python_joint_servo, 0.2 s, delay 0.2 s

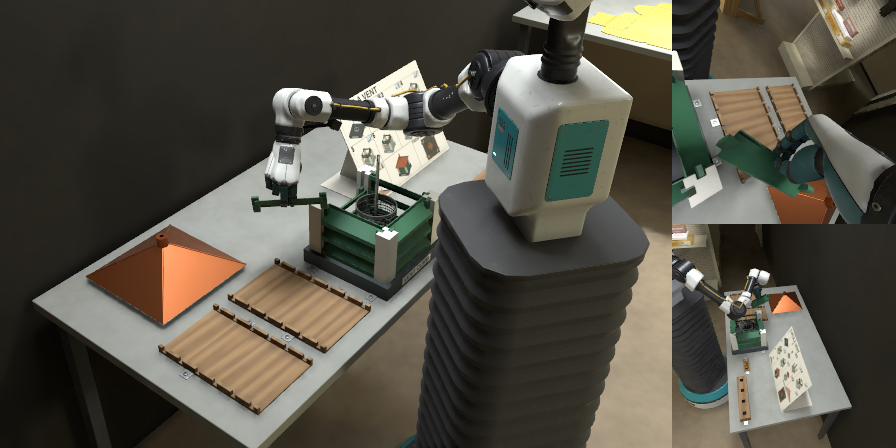R joints 8 50 108 75 -88 -58, 406 -373 228, 6 -16 -99, 29 95 -13, 0, tips 15 39 124, 24 52 126, 6 53 125, -10 42 56, -22 42 51. Torso joints 458. Base. Camera 648 1092 1222, -19 -79 -58, -97 23 1
arm.servo_j([0.133, 0.877, 1.879, 1.317, -1.541, -1.006])
arm.gripper.move(0.000)
arm.move_thumb(0.015, 0.039, 0.124)
arm.move_index(0.024, 0.052, 0.126)
arm.move_middle(0.006, 0.053, 0.125)
arm.move_ring(-0.010, 0.042, 0.056)
arm.move_little(-0.022, 0.042, 0.051)
torso.move(0.458)
base.move(0.000, 0.000, 0.000)

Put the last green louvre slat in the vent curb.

arm.servo_j([0.131, 1.043, 1.834, 1.677, -1.646, -1.561])
arm.move_thumb(0.016, 0.049, 0.121)
arm.move_index(0.023, 0.047, 0.124)
arm.move_middle(0.005, 0.047, 0.122)
arm.move_little(-0.021, 0.042, 0.051)
